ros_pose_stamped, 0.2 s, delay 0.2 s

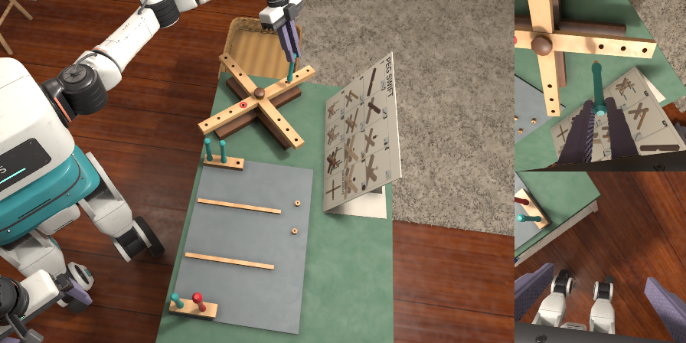R 436 -61 328, 0 0 -100, 0 -100 0, 128. L 154 813 241, 43 6 -90, -16 99 -2, 17. Base. Camera 766 149 1172, -35 31 -88, 63 78 2
right_pose: {position: {x: 0.4361, y: -0.0608, z: 0.3277}, orientation: {x: -1.000, y: 0.000, z: 0.000, w: 0.001}}
right_gripper: {position: 0.1280}
left_pose: {position: {x: 0.1543, y: 0.8135, z: 0.2412}, orientation: {x: -0.082, y: 0.971, z: 0.010, w: 0.222}}
left_gripper: {position: 0.0173}
base: {forward: 0.0000, left: 0.0000, turn_left: 0.000}

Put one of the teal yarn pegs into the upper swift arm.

right_pose: {position: {x: 0.4361, y: -0.0609, z: 0.3277}, orientation: {x: -1.000, y: 0.000, z: 0.000, w: 0.000}}
left_pose: {position: {x: 0.1381, y: 0.8651, z: 0.2292}, orientation: {x: -0.169, y: 0.961, z: 0.037, w: 0.217}}
left_gripper: {position: 0.0000}
